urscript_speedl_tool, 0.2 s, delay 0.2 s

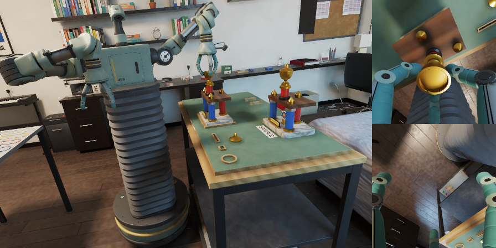R -385 230 918, 0 100 0, 94 0 33, 142, tips 0 -82 147, 71 41 147, -71 41 147. L 99 183 1147, 0 100 0, 13 0 -99, 46, tips 0 31 146, 27 -15 146, -27 -15 146. Base. Camera 463, -4 37 93, 99 10 0

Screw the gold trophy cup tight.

speedl(in_tool([0.000, 0.000, 0.000, 0.00, 0.00, 0.00]), a=5) # right
rq_move(0) # right
set_thumb([0.000, 0.000, 0.000]) # right
set_index([0.000, 0.000, 0.000]) # right
set_middle([0.000, 0.000, 0.000]) # right
speedl(in_tool([-0.002, 0.001, 0.000, 0.00, -0.01, 2.05]), a=5) # left
rq_move(199) # left
set_thumb([0.000, 0.000, 0.000]) # left
set_index([0.000, 0.000, 0.000]) # left
set_middle([0.000, 0.000, 0.000]) # left
set_base([0.000, 0.000, 0.00])
